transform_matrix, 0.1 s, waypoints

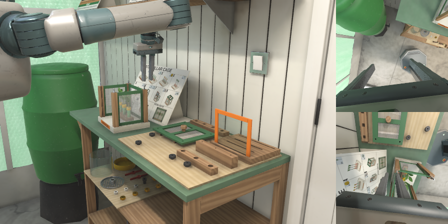R 657 -211 241, 13 14 -98, -88 46 -5, 26. L 397 419 339, 0 0 -100, 0 -100 0, 128. Base. Camera -484 -1012 456, 83 50 -26, 52 -86 0
right matrix: -0.449 -0.885 0.127 0.657 -0.876 0.463 0.136 -0.211 -0.179 -0.050 -0.983 0.241; gripper: 0.026
left matrix: 1.000 0.000 -0.002 0.397 0.000 -1.000 -0.001 0.419 -0.002 0.001 -1.000 0.339; gripper: 0.128
base: 0.000 0.000 0.000

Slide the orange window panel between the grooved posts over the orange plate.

right matrix: -0.444 -0.891 0.097 0.628 -0.887 0.452 0.097 -0.308 -0.130 -0.043 -0.991 0.240
left matrix: 1.000 0.000 -0.001 0.397 0.000 -1.000 0.000 0.419 -0.001 0.000 -1.000 0.339
base: 0.000 0.000 0.001
